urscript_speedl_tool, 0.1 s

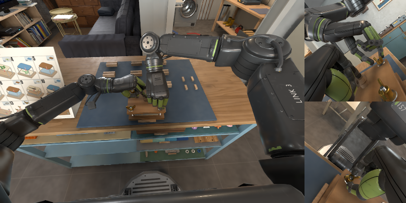R 35 382 296, 1 100 -1, 17 -1 -98, 7, tips 15 31 124, 15 62 126, 6 44 74, -10 40 66, -22 39 59. L -31 379 340, 72 70 4, -69 72 -4, 0, tips 21 -44 81, 17 -49 125, 7 -44 74, -10 -41 66, -22 -39 59. Base. Head -4 51. Camera 481, 0 78 63, 100 0 0

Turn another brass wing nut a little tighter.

speedl(in_tool([-0.003, 0.000, 0.006, -0.01, -0.06, 1.84]), a=5) # right
rq_move(235) # right
set_thumb([0.000, 0.000, 0.000]) # right
set_index([0.000, 0.000, 0.000]) # right
set_middle([0.000, 0.000, 0.000]) # right
set_ring([0.000, 0.000, 0.000]) # right
set_little([0.000, 0.000, 0.000]) # right
speedl(in_tool([0.000, 0.000, 0.000, 0.00, 0.00, 0.00]), a=5) # left
rq_move(255) # left
set_thumb([0.000, 0.000, 0.000]) # left
set_index([0.000, 0.000, 0.000]) # left
set_middle([0.000, 0.000, 0.000]) # left
set_ring([0.000, 0.000, 0.000]) # left
set_little([0.000, 0.000, 0.000]) # left
set_base([0.000, 0.000, 0.00])
set_head([0.00, 0.00])
